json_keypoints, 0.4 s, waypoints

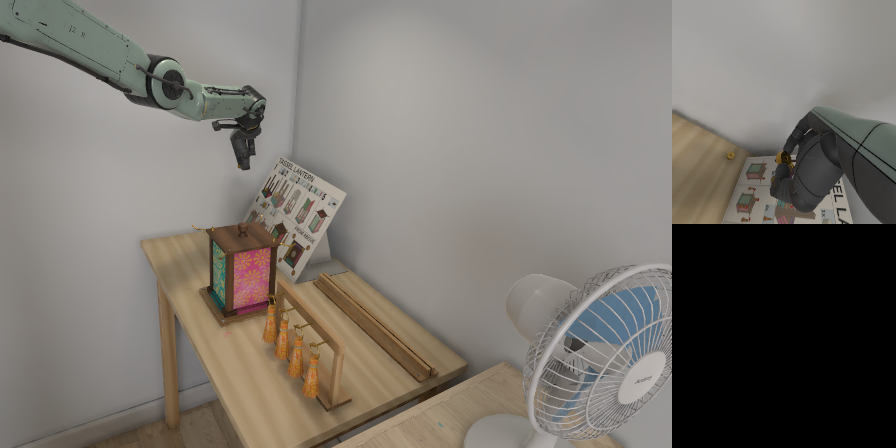R 588 626 258, 14 4 -99, -2 100 4, 9, tips 22 36 129, 24 75 130, 8 53 82, -14 50 73. Base. Camera 340 -715 660, 37 84 -39, 93 -36 10
{"arm": {"points": [570.5, 620.5, 377.0, 587.8, 611.4, 257.7, 587.2, 640.2, 258.9], "thumb": [22.0, 36.2, 128.6], "index": [23.6, 75.1, 130.5], "middle": [7.8, 53.1, 81.7], "ring": [-13.7, 50.0, 72.7]}, "base": [0.0, 0.0, 0.000]}

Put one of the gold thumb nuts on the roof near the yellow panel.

{"arm": {"points": [542.1, 564.9, 370.8, 559.4, 559.1, 251.5, 557.0, 584.8, 252.8], "thumb": [22.0, 39.2, 127.6], "index": [23.7, 72.5, 129.6], "middle": [7.8, 53.1, 80.2], "ring": [-13.7, 50.0, 71.2]}}
